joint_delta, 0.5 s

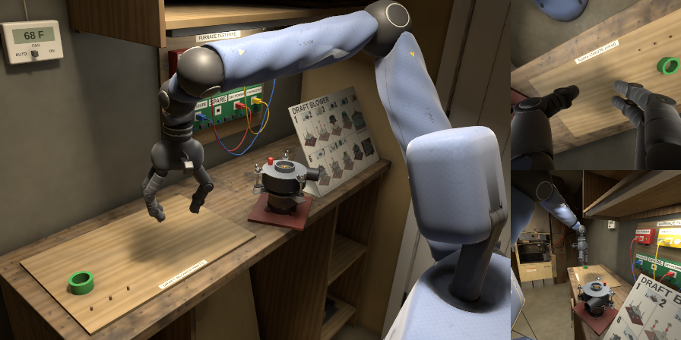R joints 145 15 -114 104 -70 45 115, 653 37 154, 8 -1 -100, 46 88 3, 58, tips 0 -41 177, 15 40 178, -15 39 178. Torso joints 358. Base. Camera -30 583 654, 58 -70 -42, -76 -65 4

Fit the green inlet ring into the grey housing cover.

R430362498356520522512501t500500500i500500500m500500500 B500500500
